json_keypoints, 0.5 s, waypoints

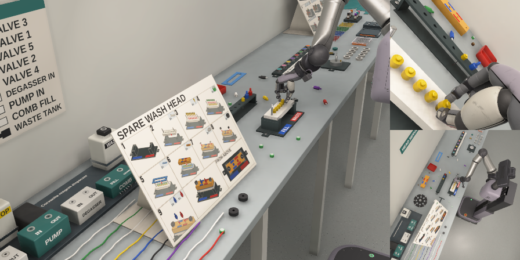R 423 -12 75, 6 4 -100, 100 1 6, 3, tips 13 28 104, 13 50 105, 6 37 55, -9 35 49. Base. Camera -110 1369 711, 49 -74 -45, -85 -53 -5
{"arm": {"points": [415.5, -16.6, 194.7, 411.6, -12.1, 74.3, 434.4, -11.9, 75.7], "thumb": [13.1, 28.3, 104.1], "index": [13.5, 50.0, 105.4], "middle": [5.6, 37.5, 55.1], "ring": [-8.7, 35.0, 49.1]}, "base": [0.0, 0.0, 0.000]}

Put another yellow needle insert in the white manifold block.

{"arm": {"points": [416.3, -15.7, 187.7, 410.1, -12.9, 67.2, 436.8, -12.6, 68.8], "thumb": [13.0, 24.9, 104.3], "index": [13.2, 53.4, 105.5], "middle": [5.5, 37.4, 54.2], "ring": [-8.7, 35.0, 49.2]}, "base": [-0.4, 0.3, 0.000]}
